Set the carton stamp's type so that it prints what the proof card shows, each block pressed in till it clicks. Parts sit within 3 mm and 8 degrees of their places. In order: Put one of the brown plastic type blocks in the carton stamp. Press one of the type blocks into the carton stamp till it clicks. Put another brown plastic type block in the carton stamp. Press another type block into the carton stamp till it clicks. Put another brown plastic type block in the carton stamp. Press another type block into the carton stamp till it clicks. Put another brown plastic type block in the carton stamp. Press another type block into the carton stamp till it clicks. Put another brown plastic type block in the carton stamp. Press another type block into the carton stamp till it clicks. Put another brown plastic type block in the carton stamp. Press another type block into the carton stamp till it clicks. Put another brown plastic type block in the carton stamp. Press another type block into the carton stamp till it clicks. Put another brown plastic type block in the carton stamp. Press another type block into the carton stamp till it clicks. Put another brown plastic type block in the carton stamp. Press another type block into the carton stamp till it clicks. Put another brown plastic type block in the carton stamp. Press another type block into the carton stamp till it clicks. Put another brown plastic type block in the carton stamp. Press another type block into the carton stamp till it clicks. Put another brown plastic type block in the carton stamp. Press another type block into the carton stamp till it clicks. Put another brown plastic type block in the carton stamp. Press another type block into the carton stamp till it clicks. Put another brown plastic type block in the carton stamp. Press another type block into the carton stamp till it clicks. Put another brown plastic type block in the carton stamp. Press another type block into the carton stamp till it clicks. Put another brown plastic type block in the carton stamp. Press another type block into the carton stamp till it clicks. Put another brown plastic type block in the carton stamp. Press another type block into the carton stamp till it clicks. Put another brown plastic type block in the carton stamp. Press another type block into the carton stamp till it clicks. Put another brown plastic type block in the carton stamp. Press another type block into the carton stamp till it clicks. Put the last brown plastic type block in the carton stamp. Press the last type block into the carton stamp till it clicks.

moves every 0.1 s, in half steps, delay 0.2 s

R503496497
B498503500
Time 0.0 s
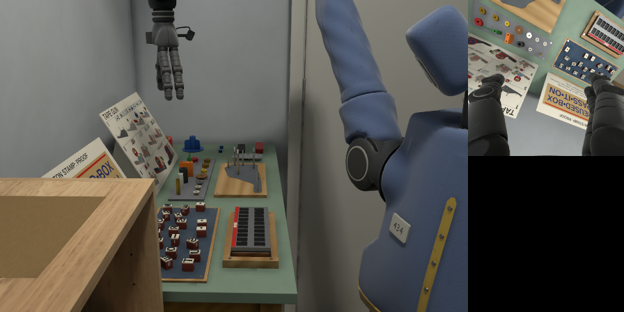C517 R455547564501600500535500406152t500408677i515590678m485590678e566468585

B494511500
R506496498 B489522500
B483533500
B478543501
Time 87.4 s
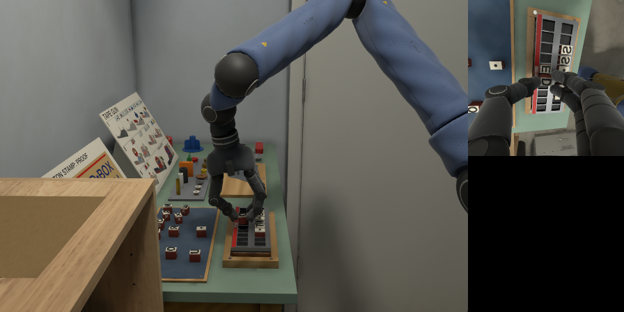C517 R507613498519597512598481499017t500479676i515519678m485519678e578487545

R502502496
R499498496
R499498496
R500500497
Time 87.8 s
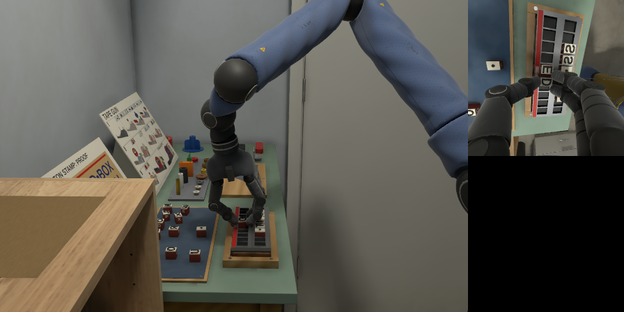C517 R506615498519597512598481499017t500479676i515519678m485519678e577487545

R502500499t500505498m500495498
Rt500504499i500496498m500496499
Rm500495498
Rt500506498i500495498m500494498
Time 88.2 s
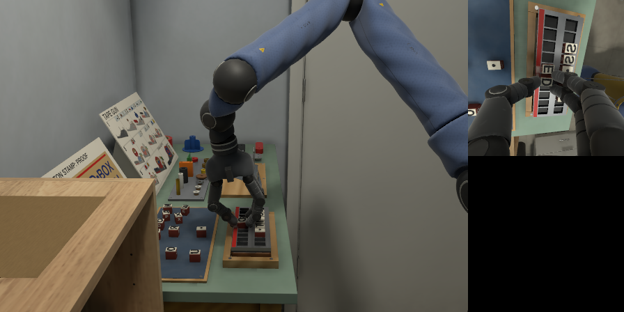C517 R506615498519597512598481499017t500479676i515519678m485519678e576487545

Rt500504499i500497499m500496499
Rt500501500i500499500m500499500
Rt500499500i500501500m500501500
Rt500498500i500502500m500502500
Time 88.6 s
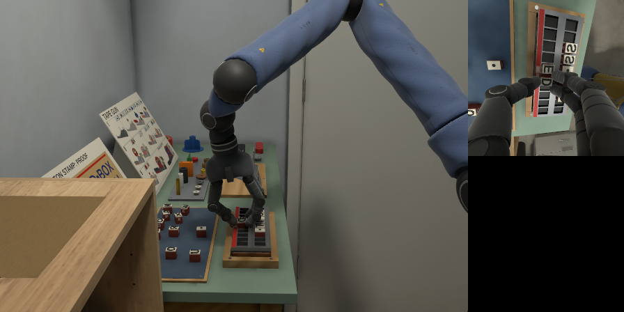C517 R506615498519597512598481499018t500479676i515520677m485519678e576487545

Rt500498500i500503500m500503500
Ri500502500m500502500
R504496499i500501500m500502500
R504484499496502501500t500499500
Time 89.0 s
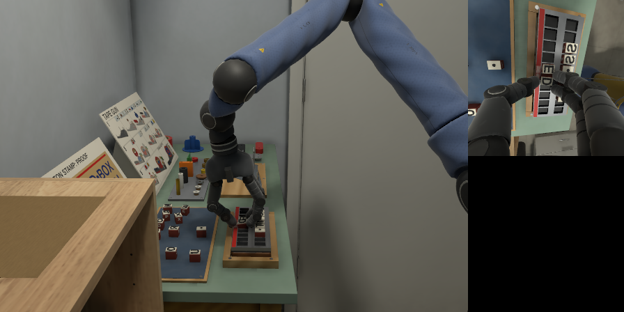C517 R506615498519597512598481499023t500476677i515522677m485522678e576488545

R508472501492504499500i500501501m500501500
R521470503487504500500t500499500m500501500
R532480504487506500500
R535492504490506501500
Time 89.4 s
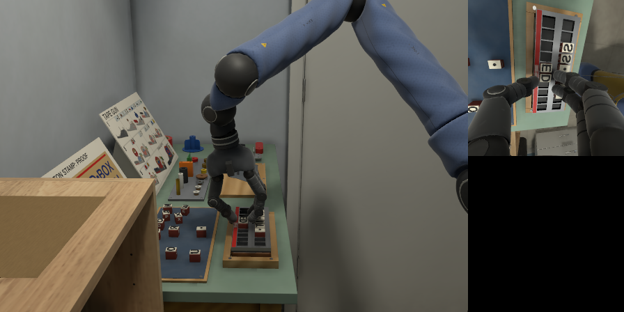C517 R508611498519598506598481498025t500476677i515523678m485523678e581489550

R528502502492504499500
R514508501
R503512500
R499512498
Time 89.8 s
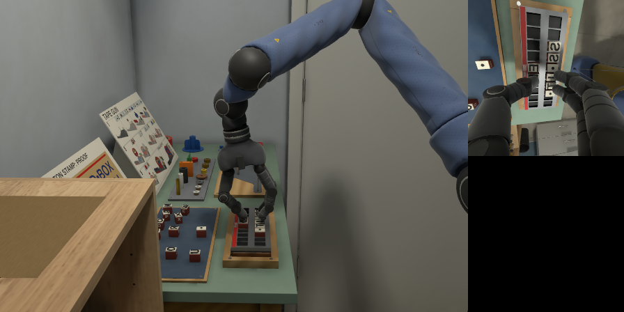C517 R513611498518598499598482497025t500476676i515524678m485524678e587493559

R499512498t500497501
R502512499t500495502
R503510500t500494503
Rt500493504
